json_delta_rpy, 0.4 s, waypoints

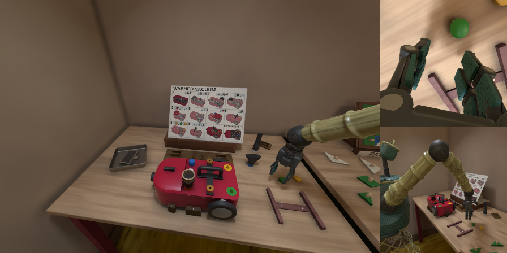R 703 -246 77, 0 0 -100, -53 -85 0, 49. Base. Camera 135 29 626, 81 28 -52, 33 -94 0

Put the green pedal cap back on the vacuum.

{"arm": {"position": {"x": 28.9, "y": -37.6, "z": -25.6}, "rotation": {"roll": -0.3, "pitch": -0.3, "yaw": -0.1}}, "base": {"forward": 0.1, "left": 0.0, "turn_left": 0.0}}
